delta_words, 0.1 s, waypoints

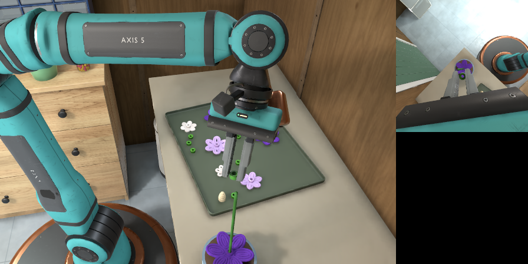R 60 466 409, -15 91 -39, -92 1 38, 16. Camera 785, 0 67 74, 100 1 0

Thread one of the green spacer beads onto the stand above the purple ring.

R right 4 down 10 near 19 tipaway 0 close 1
